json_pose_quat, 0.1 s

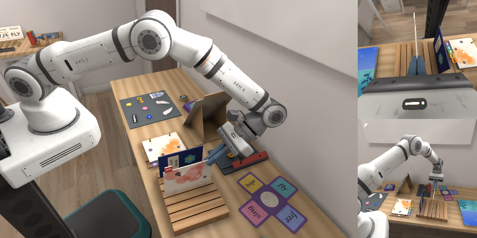R 338 -466 161, -69 34 -64, 41 91 3, 2. Base. Camera -20 -723 669, 53 58 -62, 73 -68 -2
{"arm": {"position": [0.338, -0.466, 0.161], "rotation": [0.410, -0.186, -0.887, -0.104], "gripper": 0.002}, "base": [0.000, 0.000, 0.000]}

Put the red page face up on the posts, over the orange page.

{"arm": {"position": [0.314, -0.450, 0.188], "rotation": [0.413, -0.220, -0.874, -0.127], "gripper": 0.000}}
